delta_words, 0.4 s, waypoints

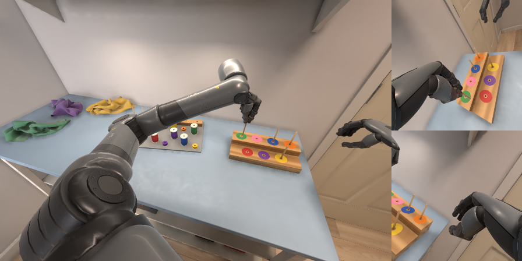R 526 368 396, -18 87 47, 7 -46 88, 23, tips 17 27 123, 25 66 125, 6 66 125, -14 67 121. L 204 358 497, 1 100 -1, -83 0 -56, 0, tips 16 -41 124, 24 -53 125, 6 -55 124, -13 -40 64. Base. Head 41 40. Camera 548, 0 64 77, 100 0 0

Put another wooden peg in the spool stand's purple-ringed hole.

R right 0 open 1t500500500i500500500m500500500r499500500 L right 78 down 29 near 45 cw 3 tipright 1t500499500i499501500m500501500r500500500 B500500500 E500500
